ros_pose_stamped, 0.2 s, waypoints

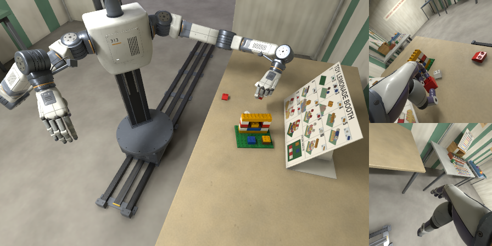R 539 -315 273, 0 0 -100, 100 0 0, 96, tips 15 -12 123, 21 106 124, 4 106 125, -13 107 122, -28 104 102. L 580 506 77, 4 -11 -99, -41 91 -11, 16, tips 17 -25 107, 18 -67 107, 6 -45 62, -10 -43 56, -22 -42 51. Base. Camera 1154 -161 838, -60 26 -76, 44 90 -3
right_pose: {position: {x: 0.5394, y: -0.3146, z: 0.2730}, orientation: {x: 0.707, y: 0.707, z: 0.000, w: 0.000}}
right_gripper: {position: 0.0960}
right_thumb: {thumb_x: 0.0150, thumb_y: -0.0120, thumb_z: 0.1231}
right_index: {index_x: 0.0211, index_y: 0.1056, index_z: 0.1242}
right_middle: {middle_x: 0.0040, middle_y: 0.1063, middle_z: 0.1253}
right_ring: {ring_x: -0.0125, ring_y: 0.1067, ring_z: 0.1216}
right_little: {little_x: -0.0281, little_y: 0.1044, little_z: 0.1022}
left_pose: {position: {x: 0.5800, y: 0.5061, z: 0.0772}, orientation: {x: -0.209, y: 0.976, z: -0.057, w: 0.010}}
left_gripper: {position: 0.0163}
left_thumb: {thumb_x: 0.0168, thumb_y: -0.0247, thumb_z: 0.1073}
left_index: {index_x: 0.0180, index_y: -0.0669, index_z: 0.1071}
left_middle: {middle_x: 0.0062, middle_y: -0.0451, middle_z: 0.0622}
left_ring: {ring_x: -0.0099, ring_y: -0.0431, ring_z: 0.0557}
left_little: {little_x: -0.0218, little_y: -0.0415, little_z: 0.0508}
base: {forward: 0.0000, left: 0.0000, turn_left: 0.000}

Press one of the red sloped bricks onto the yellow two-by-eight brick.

right_pose: {position: {x: 0.5395, y: -0.3147, z: 0.2727}, orientation: {x: 0.707, y: 0.707, z: 0.000, w: 0.000}}
left_pose: {position: {x: 0.6275, y: 0.4817, z: 0.0982}, orientation: {x: -0.294, y: 0.955, z: -0.046, w: 0.011}}
left_gripper: {position: 0.0014}
left_thumb: {thumb_x: 0.0177, thumb_y: -0.0352, thumb_z: 0.1015}
left_index: {index_x: 0.0192, index_y: -0.0574, index_z: 0.1037}
left_ring: {ring_x: -0.0100, ring_y: -0.0434, ring_z: 0.0554}
left_little: {little_x: -0.0214, little_y: -0.0415, little_z: 0.0509}
base: {forward: 0.0000, left: -0.0001, turn_left: 0.000}
